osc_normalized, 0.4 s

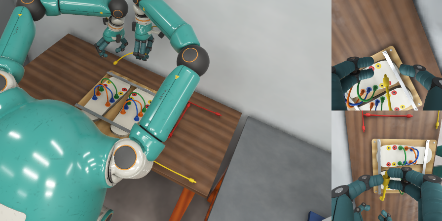R 515 -49 1022, -3 -16 -99, -100 -6 4, 6, tips 0 -14 129, 12 9 130, -12 9 130. L 555 129 921, 2 14 -99, 85 -52 -5, 42, tips 0 30 129, 12 -29 131, -12 -29 131. Base. Camera -280 -398 1752, 62 17 -76, 43 -89 15

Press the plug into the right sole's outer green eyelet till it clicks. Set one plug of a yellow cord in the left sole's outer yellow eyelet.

[-0.012, 0.043, -0.024, -0.002, 0.000, -0.043, 1.00, 0.000, 0.000, 0.000, 0.000, 0.000, 0.000, 0.000, 0.000, 0.000, 0.001, 0.005, -0.003, 0.000, 0.000, 0.000, 0.33, 0.000, 0.000, 0.000, 0.000, 0.000, 0.000, 0.000, 0.000, 0.000, 0.000, 0.000, 0.000]
